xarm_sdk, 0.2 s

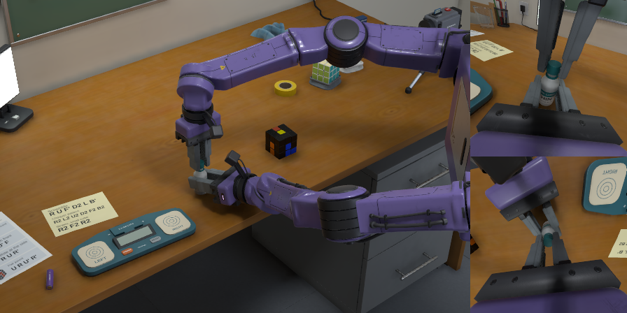R 669 -148 86, 0 0 -100, 68 73 0, 19. L 672 -150 36, 86 -46 -23, -47 -88 0, 30. Camera 393 1301 1134, 11 -81 -57, -99 -13 0
right.set_servo_cartesian([669.0, -148.0, 86.1, -180.0, -0.2, 137.2])
right.set_gripper_position(168)
left.set_servo_cartesian([671.9, -149.7, 36.5, 179.3, -76.9, -27.4])
left.set_gripper_position(273)

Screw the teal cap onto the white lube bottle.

right.set_servo_cartesian([669.7, -147.4, 84.0, -180.0, -0.2, 101.2])
right.set_gripper_position(0)
left.set_servo_cartesian([671.9, -149.8, 36.8, 179.5, -77.0, -27.5])
left.set_gripper_position(183)
